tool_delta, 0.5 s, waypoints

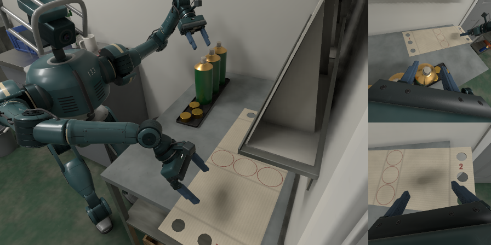R 9 569 428, 59 78 -19, -29 -1 -96, 105. L 48 376 985, 36 64 -68, -89 0 -47, 55. Base. Camera 656, -4 63 78, 100 6 0

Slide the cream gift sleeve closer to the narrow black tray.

R480504556500501500500 L500500500 B500500500
